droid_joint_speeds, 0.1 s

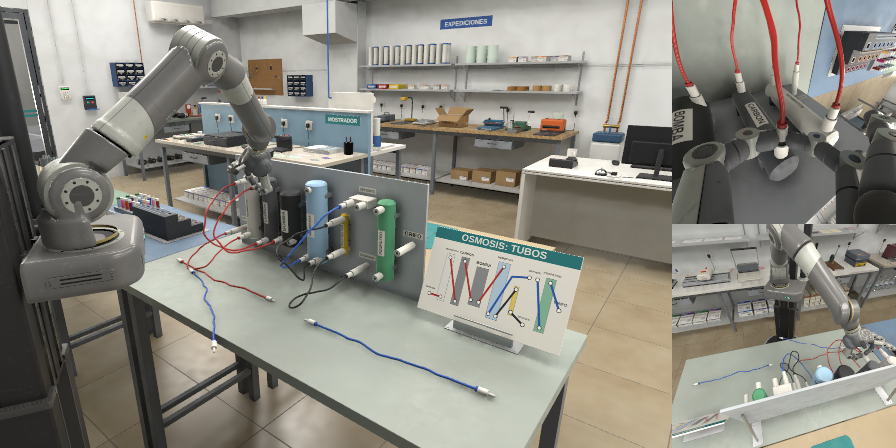R joints -17 44 35 90 1 30 -90, 522 562 292, 3 60 -80, -41 74 54, 7, tips 0 -18 158, 30 108 169, 0 12 159, -30 109 169. Torso joints 928. Base. Camera 224 -1013 670, 34 89 -31, 93 -36 -1

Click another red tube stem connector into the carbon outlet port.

[0.00, 0.02, 0.00, -0.02, -0.01, 0.01, -0.01, 1.00, 0.000, 0.000, 0.000, 0.000, -0.027, 0.016, 0.000, 0.000, 0.000, 0.000, -0.026, 0.016, 0.000, 0.000, 0.000, 0.00]
